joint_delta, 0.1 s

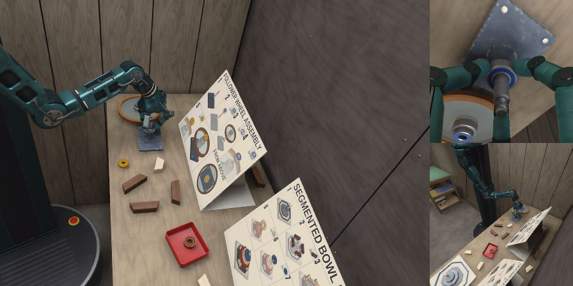R joints -94 20 88 -14 -71 -159, 74 477 64, 0 0 -100, -30 -95 0, 29, tips 0 -23 152, 20 11 152, -20 11 152. Torso joints 718. Base. Camera 868 11 876, -52 53 -67, 58 80 18

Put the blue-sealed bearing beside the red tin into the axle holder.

R500496486498519505485t500512495i484490492m516491492 B500500500
